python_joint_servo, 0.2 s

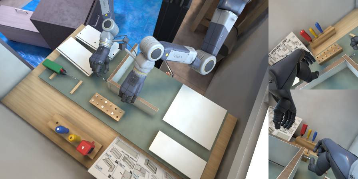R joints 97 44 -128 110 -34 -29 94, 492 -190 135, 55 25 -80, 83 -16 53, 10, tips 17 29 106, 18 65 108, 6 44 74, -10 40 66, -21 39 60. L joints -3 47 -46 84 10 -88 39, 542 -34 193, 0 0 -100, -98 19 0, 33, tips 15 -23 124, 21 -71 125, 4 -71 125, -13 -71 122, -27 -74 109. Torso joints 681. Base. Camera 762 39 840, -35 -7 -93, -38 92 7
right.servo_j([1.688, 0.769, -2.232, 1.917, -0.602, -0.507, 1.636])
right.gripper.move(0.010)
right.move_thumb(0.017, 0.029, 0.106)
right.move_index(0.018, 0.065, 0.108)
right.move_middle(0.006, 0.044, 0.074)
right.move_ring(-0.010, 0.040, 0.066)
right.move_little(-0.021, 0.039, 0.060)
left.servo_j([-0.049, 0.813, -0.799, 1.474, 0.177, -1.537, 0.674])
left.gripper.move(0.033)
left.move_thumb(0.015, -0.023, 0.124)
left.move_index(0.021, -0.071, 0.125)
left.move_middle(0.004, -0.071, 0.125)
left.move_ring(-0.013, -0.071, 0.122)
left.move_little(-0.027, -0.074, 0.109)
torso.move(0.681)
base.move(0.000, 0.000, 0.000)

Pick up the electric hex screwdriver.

right.servo_j([1.743, 0.887, -2.218, 1.961, -0.544, -0.444, 1.666])
right.move_thumb(0.017, 0.028, 0.106)
right.move_middle(0.006, 0.044, 0.075)
left.servo_j([-0.050, 0.814, -0.799, 1.475, 0.178, -1.540, 0.675])
left.gripper.move(0.034)
left.move_thumb(0.016, -0.023, 0.124)
left.move_middle(0.004, -0.070, 0.126)
left.move_little(-0.028, -0.073, 0.109)
